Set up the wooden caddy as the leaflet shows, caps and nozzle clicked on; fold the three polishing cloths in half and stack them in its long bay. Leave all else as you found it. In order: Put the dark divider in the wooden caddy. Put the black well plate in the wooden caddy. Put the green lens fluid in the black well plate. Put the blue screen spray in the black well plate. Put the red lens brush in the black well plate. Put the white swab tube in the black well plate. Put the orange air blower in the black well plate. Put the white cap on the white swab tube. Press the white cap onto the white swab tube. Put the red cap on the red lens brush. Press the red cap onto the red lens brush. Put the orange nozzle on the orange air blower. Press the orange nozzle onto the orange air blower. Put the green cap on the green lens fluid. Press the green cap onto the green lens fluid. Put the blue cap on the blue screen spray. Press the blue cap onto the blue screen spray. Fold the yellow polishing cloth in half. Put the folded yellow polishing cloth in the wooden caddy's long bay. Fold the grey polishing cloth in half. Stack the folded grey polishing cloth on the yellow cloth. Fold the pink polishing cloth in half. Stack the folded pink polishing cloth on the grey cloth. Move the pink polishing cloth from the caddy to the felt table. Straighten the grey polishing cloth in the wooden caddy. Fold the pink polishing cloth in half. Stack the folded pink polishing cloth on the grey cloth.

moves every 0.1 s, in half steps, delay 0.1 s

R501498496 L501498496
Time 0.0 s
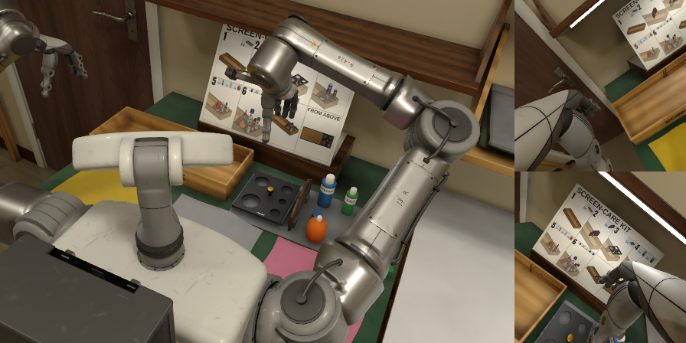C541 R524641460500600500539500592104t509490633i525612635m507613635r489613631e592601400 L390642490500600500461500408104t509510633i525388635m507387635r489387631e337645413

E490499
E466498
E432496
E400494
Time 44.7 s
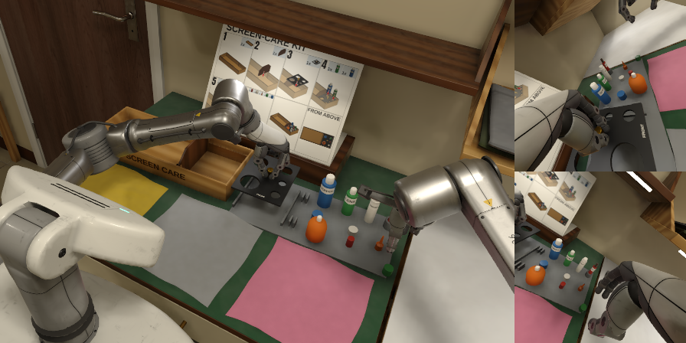C541 R585654388500600500554500584045t514520634i526581635m506581635r489543571e602614285 L524674455500600500401500488002t517459634i526443636m507438635r489453560e417656443

L459496525497502499500t498489496
L454498530t498489496
L452498531t498489496i498505498
L451496531t497489496
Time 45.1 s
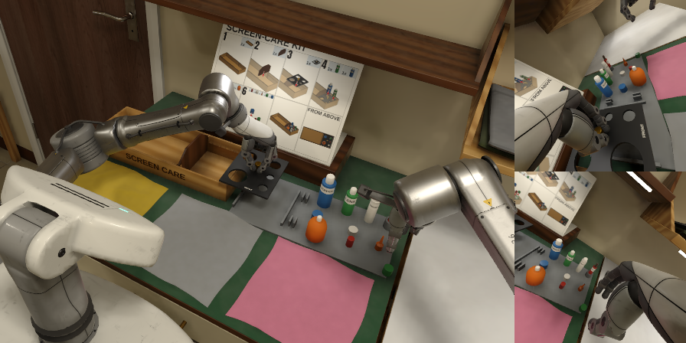C541 R585654388500600500554500584045t514520634i526581635m506581635r489543571e602614285 L515674461501600499401501489002t517459634i526443636m507438635r489453560e409656443

L452496529497502499500t497489496
L452498531t497489497
L451498531497502499500t497489497
L452498531t497489496i499505498
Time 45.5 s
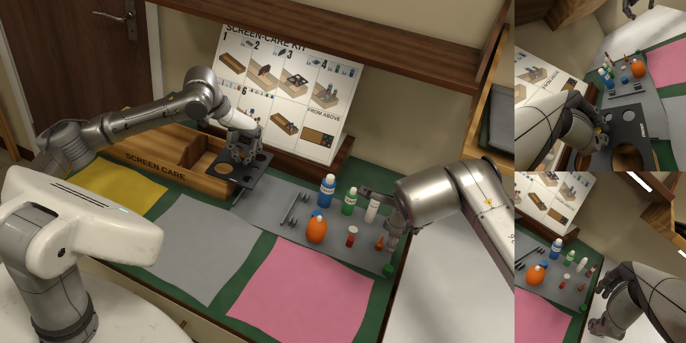C541 R585654388500600500554500584045t514520634i526581635m506581635r489543571e602614285 L505674467502600497400501490002t517459634i526443636m507438635r489453560e402657443

L452498529t497489496
L450498530497502499500t497489496m500507497
L453502528t497488496
L462506522t497488496e477500497
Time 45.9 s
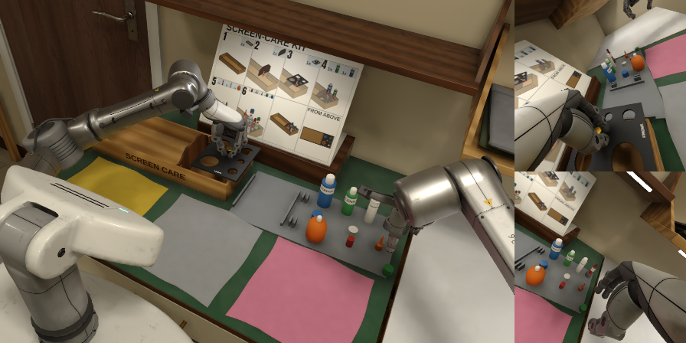C541 R585654388500600500554500584045t514520634i526581635m506581635r489543571e602614285 L495675474502600496400502491002t517459634i526443635m507438635r489453560e395657443

L472510515t497488496e481500498
L479510507t496488496
L486508504t496489496
Lt496489496
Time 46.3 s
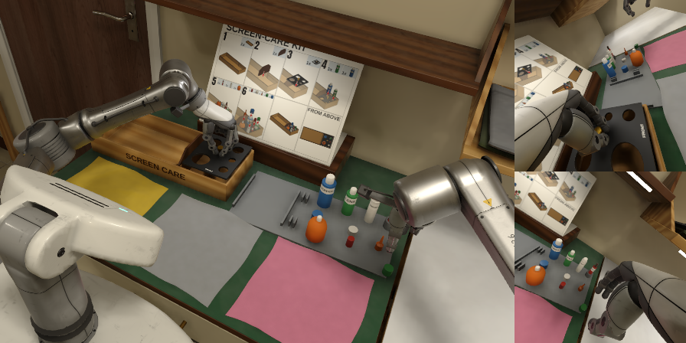C541 R585654388500600500554500584045t514520634i526581635m506581635r489543571e602614285 L491677476502600496400502492002t517459634i526443635m507438635r489453560e391657442

Lt496488496
Lt496488496
Lt496488496
L497500499t496489496m499508496
L497502497t496489496
L497506497t496489496
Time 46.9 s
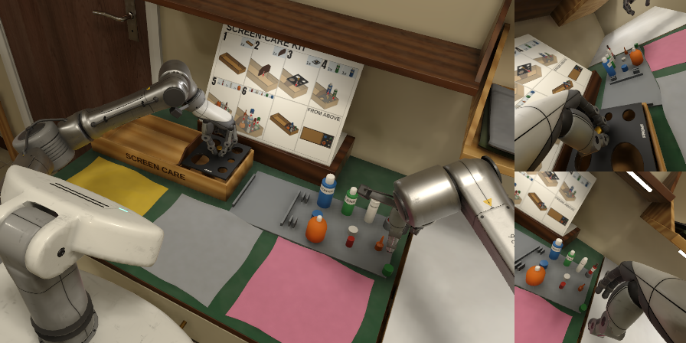C541 R585654388500600500554500584045t514520634i526581635m506581635r489543571e602614285 L491678476502600496400502491002t517459634i526443635m506438635r489453560e391658442

L497508497t496489496i499504499m500507497
L497512499t496489496
L497514499t495489497
L499520498t495489496
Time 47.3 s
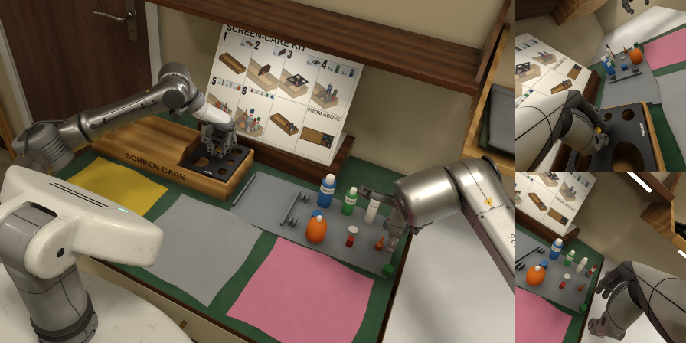C541 R585654388500600501554500584045t514520634i526581635m506581635r489543571e602614285 L491679476502600496400502491002t517459634i526444635m507438635r489453560e391659442

L499526498t495489496
L497532499t501487496i498507498m500506498
L497538499t501487496
L497542499t501487496i498506497
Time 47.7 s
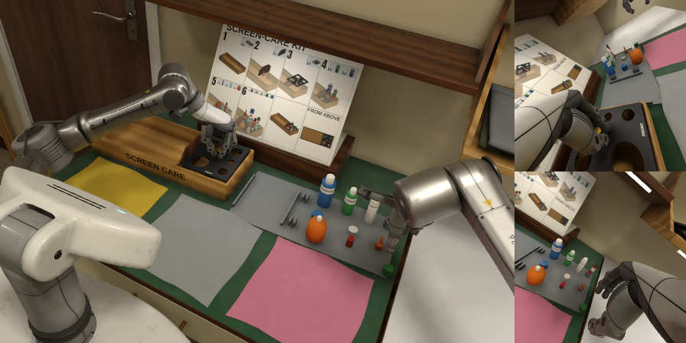C541 R585654388500600501554499584045t514520634i526581635m506581635r489543571e602614285 L491679476503600497400503491001t517459634i526445636m507438635r489453560e391659442

L497544499t501486496i498506497
Lt501486495
Lt501487496
Lt501487496
Lt501487496
Lt501487496
L497542499t501487496
L497538499t501487496
L497530499t501487496
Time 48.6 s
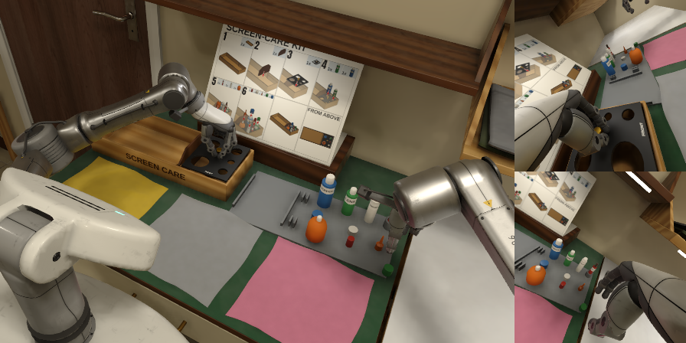C541 R585654388500600501554500584045t514520634i526581635m506581635r489543571e602614286 L491679476502600497400502492001t517459633i526444635m507438635r489453560e391659442

L497522499t501487496
L497514499t501487496
L497504499t501487496
L497498499t501487496
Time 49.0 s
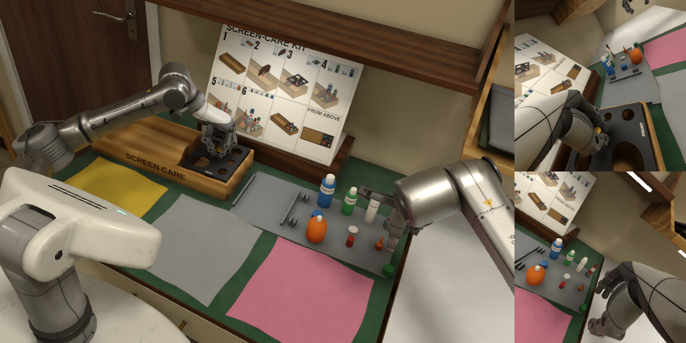C541 R585654388500600500554500584045t514520634i526581635m506581635r489543571e602614285 L491679476502600496400501492001t517459634i526444635m507438635r489453560e391659442

L497494499t501487496
Lt501487496
Lt501487495
Lt501487496m500507497
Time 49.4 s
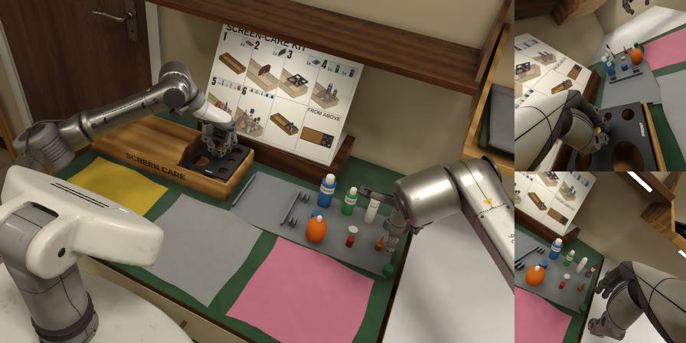C541 R585654388500600500554500584045t514520634i526581635m506581635r489543571e602614285 L491678476502600496400502492001t517458634i526444635m507437635r489453560e391658442

Lt501487496
Lt501488496
Lt501487496
L499500498t501487496
L499502498t501487496
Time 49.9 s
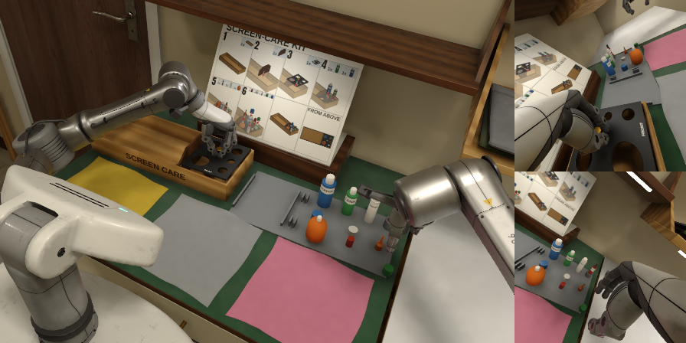C541 R585654388500600500554500584045t514520634i526581635m506581635r489543571e602614285 L491678476502600496400502491001t517458634i526444635m507437635r489453560e391658442

L497506499t501487495
L497506499t501488495
L497506499t501487495
L497506499500502500500t501487496
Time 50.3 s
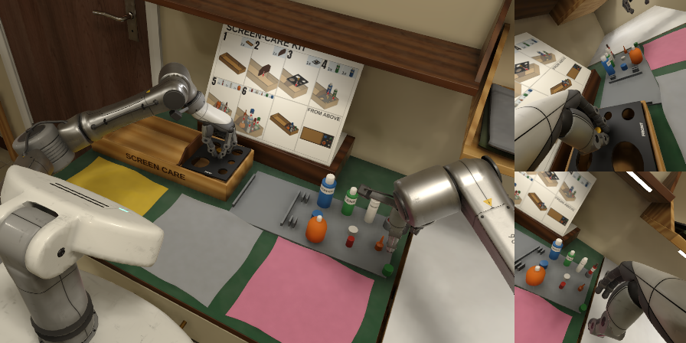C541 R585654388500600500554500584045t514520634i526581635m506581635r489543571e602614285 L491679476502600496400502491001t517459634i526444635m507437635r489453560e391659442

Lt501486495
L497502499t501486495
Lt502486495i498505498
Lt502486495
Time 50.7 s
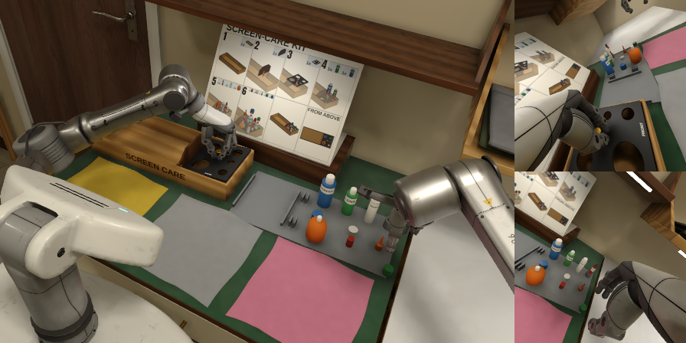C541 R585654388500600500554500584045t514520634i526581635m506581635r489543571e602614285 L491680476502600496400502492002t517459634i526445635m507437635r489453560e391660442

Lt502486495
Lt502486495
Lt502486495
Lt502485495
Lt502485495
L495500498t502485495
Lt502485495
L496502500t501486495
